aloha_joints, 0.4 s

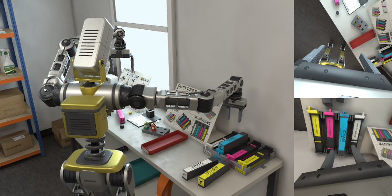R joints 19 83 -11 58 -100 93 -4, 322 -679 210, 0 0 -100, 44 90 0, 52. L joints 130 1 -98 69 -50 98 -112, 399 -51 471, 0 0 -100, 0 -100 0, 110. Torso joints 464. Base. Camera -1141 -520 901, 91 20 -36, 19 -98 -6
[2.275, 0.014, -1.719, 1.205, -0.867, 1.706, -1.955, 1.00, 0.338, 1.442, -0.192, 1.016, -1.754, 1.626, -0.074, 0.47, 0.464, 0.000, 0.000, 0.000]

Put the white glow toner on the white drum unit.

[2.276, 0.012, -1.718, 1.203, -0.866, 1.708, -1.955, 1.00, 0.176, 1.759, -0.444, 1.226, -1.306, 1.388, -0.450, 0.47, 0.463, 0.000, 0.000, 0.000]
